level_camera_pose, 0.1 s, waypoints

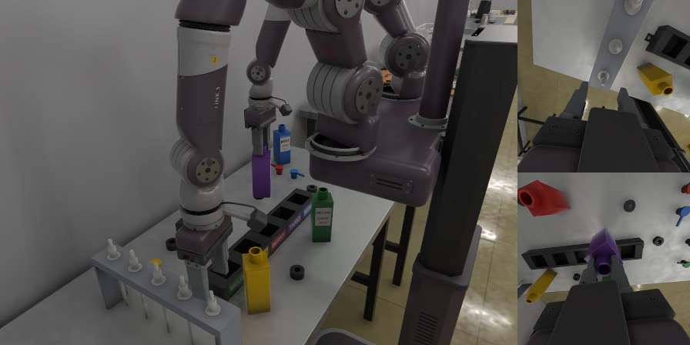R -5 442 999, -1 100 -1, 49 1 87, 28. L -96 456 485, 0 100 0, 40 0 92, 56. Base. Camera 688, -1 46 89, 100 3 0
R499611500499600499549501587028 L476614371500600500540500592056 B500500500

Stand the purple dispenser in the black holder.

R504610496500600499564501577001 B501500500
